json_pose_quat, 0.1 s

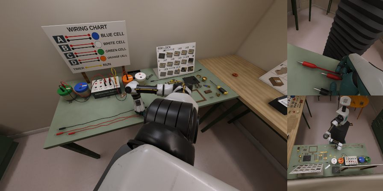R 180 -417 6, -23 -15 -96, -54 84 0, 16, tips 17 24 106, 17 66 108, 6 44 74, -10 40 66, -22 39 59. Base. Head -64 50. Camera 27 -75 657, 28 -58 -77, -90 -44 1
{"arm": {"position": [0.180, -0.417, 0.006], "rotation": [0.133, 0.281, -0.950, 0.040], "gripper": 0.016, "thumb": [0.017, 0.024, 0.106], "index": [0.017, 0.066, 0.108], "middle": [0.006, 0.044, 0.074], "ring": [-0.010, 0.040, 0.066], "little": [-0.022, 0.039, 0.059]}, "base": [0.000, 0.000, 0.000], "head": [-1.117, 0.871]}

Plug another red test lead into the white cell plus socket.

{"arm": {"position": [0.180, -0.416, -0.002], "rotation": [0.133, 0.281, -0.950, 0.041], "gripper": 0.012, "thumb": [0.017, 0.028, 0.106], "index": [0.017, 0.065, 0.108], "little": [-0.021, 0.039, 0.059]}}
